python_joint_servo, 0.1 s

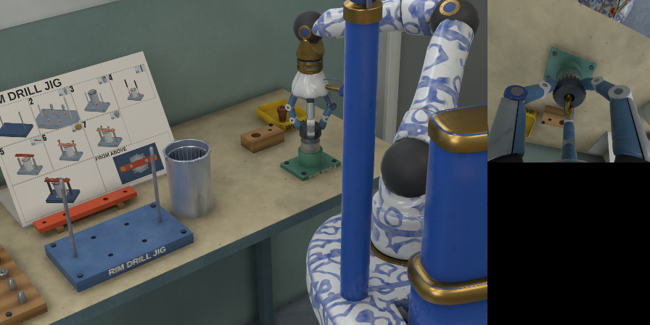R joints 46 54 85 106 -56 77 -49, 486 69 108, 0 0 -100, -23 97 0, 45, tips 0 -29 146, 27 14 146, -27 16 146. Torso joints 482. Base. Camera -1132 553 982, 85 -17 -50, -22 -98 -5
arm.servo_j([0.803, 0.948, 1.482, 1.856, -0.982, 1.342, -0.847])
arm.gripper.move(0.045)
arm.move_thumb(0.000, -0.029, 0.146)
arm.move_index(0.027, 0.014, 0.146)
arm.move_middle(-0.027, 0.016, 0.146)
torso.move(0.482)
base.move(0.000, 0.000, 0.000)

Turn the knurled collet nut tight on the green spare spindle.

arm.servo_j([0.789, 0.858, 1.403, 1.853, -0.896, 1.268, -0.428])
arm.gripper.move(0.030)
arm.move_thumb(0.000, -0.014, 0.140)
arm.move_index(0.005, 0.003, 0.137)
arm.move_middle(-0.005, 0.003, 0.136)
